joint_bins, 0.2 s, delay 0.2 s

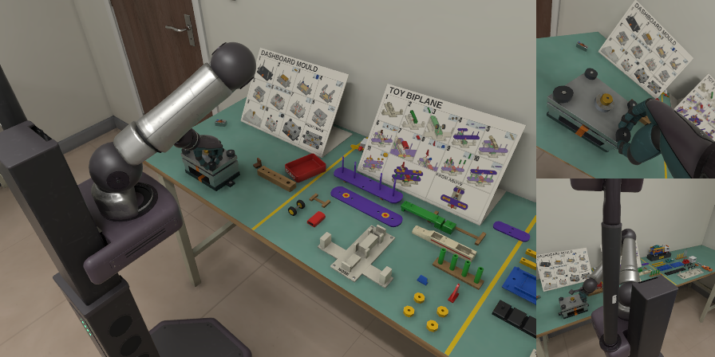R joints 26 60 59 136 48 -64 -54, 406 143 104, 4 0 -100, 100 3 4, 20, tips 12 30 123, 24 62 125, 6 67 125, -10 43 56, -22 41 51. Torso joints 751. Base. Camera -232 -828 941, 52 58 -63, 69 -72 -8

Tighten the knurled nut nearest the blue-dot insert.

119 132 132 121 148 110 145 12 128 128 128 128 128 128 128 128 128 128 128 128 128 128 128 128 128 128 128
